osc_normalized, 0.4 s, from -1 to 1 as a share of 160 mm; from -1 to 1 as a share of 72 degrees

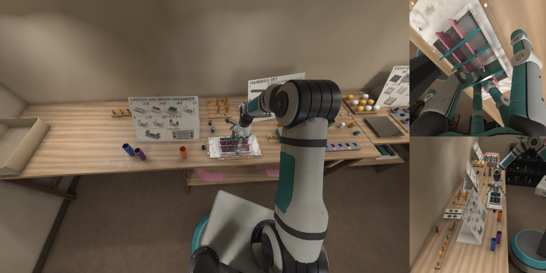R 551 198 891, -5 -1 -100, 45 -89 -1, 2, tips 0 -8 146, 92 -30 144, 7 7 148, -6 7 148, -100 -33 140. Base. Camera 9 214 1676, 52 20 -83, 36 -93 0

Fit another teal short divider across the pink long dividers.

[-0.001, 0.002, -0.130, 0.000, 0.000, 0.000, 1.00, 0.000, 0.000, 0.000, 0.000, 0.000, 0.000, -0.008, 0.004, -0.003, 0.003, -0.006, -0.001, 0.000, 0.000, 0.000, 0.000, 0.000, 0.000]
